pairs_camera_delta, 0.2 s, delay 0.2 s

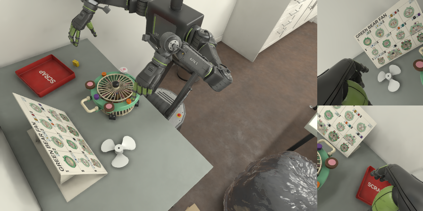R -372 -337 1058, -11 58 80, -67 55 -49, 96, tips 15 -12 123, 21 106 124, 4 105 125, -13 107 122, -28 104 102. L -62 -56 841, -12 60 79, 67 -54 51, 71, tips 15 12 123, 15 -104 124, 6 -44 75, -10 -40 67, -21 -38 60. Base. Camera 962, 12 -60 -79

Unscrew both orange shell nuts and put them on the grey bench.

R: grip=-25 thumb thumb_x=+0 thumb_y=+0 thumb_z=+0 index index_x=-6 index_y=+0 index_z=+0 middle middle_x=+2 middle_y=-60 middle_z=-48 ring ring_x=+3 ring_y=-68 ring_z=-52 little little_x=+7 little_y=-68 little_z=-33 | L: grip=+1 thumb thumb_x=+0 thumb_y=+0 thumb_z=+0 index index_x=+0 index_y=-2 index_z=+0 middle middle_x=+0 middle_y=+0 middle_z=+0 ring ring_x=+0 ring_y=+0 ring_z=-1 little little_x=+0 little_y=+0 little_z=-1
